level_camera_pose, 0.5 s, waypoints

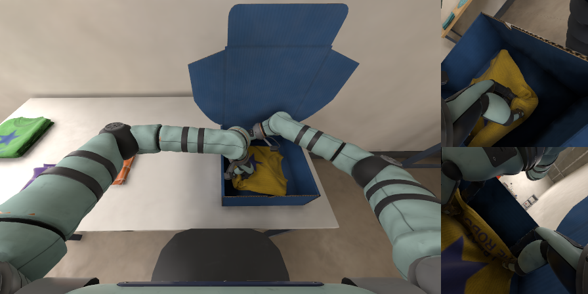R 60 523 364, -34 94 0, -94 -34 0, 3, tips 13 25 105, 18 40 105, 4 41 106. L 62 523 232, -37 93 -1, -93 -37 -4, 4, tips 13 -33 103, 19 -50 105, 4 -50 105. Base. Head 0 48. Camera 566, 0 82 58, 100 0 0
R515631341466594500406466500003t500500500i500500500m500500500 L516631308463593499407463496004t500500500i500500500m500500500 B500500500 E500500

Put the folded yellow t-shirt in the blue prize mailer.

R515631341467594500406467501031t499491500i500522501m500520499 L516631308463593499407463496032t500517501i498487500m500488500 B500499500
